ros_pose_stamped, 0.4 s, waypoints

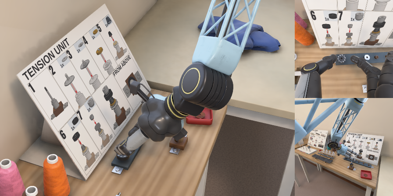R 728 12 73, 62 -17 -76, -25 -97 0, 41, tips 0 -33 176, 30 125 157, 0 31 178, -30 124 157. Camera 532 808 778, 15 -80 -58, -98 -20 2
pose: {position: {x: 0.7279, y: 0.0122, z: 0.0729}, orientation: {x: 0.931, y: -0.120, z: 0.341, w: 0.046}}
gripper: {position: 0.0407}
thumb: {thumb_x: 0.0000, thumb_y: -0.0332, thumb_z: 0.1759}
index: {index_x: 0.0303, index_y: 0.1246, index_z: 0.1571}
middle: {middle_x: 0.0000, middle_y: 0.0308, middle_z: 0.1780}
ring: {ring_x: -0.0303, ring_y: 0.1242, ring_z: 0.1572}

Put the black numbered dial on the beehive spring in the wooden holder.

pose: {position: {x: 0.7359, y: 0.0180, z: 0.0512}, orientation: {x: 0.933, y: -0.108, z: 0.341, w: 0.042}}
gripper: {position: 0.0409}
thumb: {thumb_x: 0.0000, thumb_y: -0.0333, thumb_z: 0.1758}
index: {index_x: 0.0303, index_y: 0.1246, index_z: 0.1572}
middle: {middle_x: 0.0000, middle_y: 0.0310, middle_z: 0.1779}
ring: {ring_x: -0.0303, ring_y: 0.1239, ring_z: 0.1577}
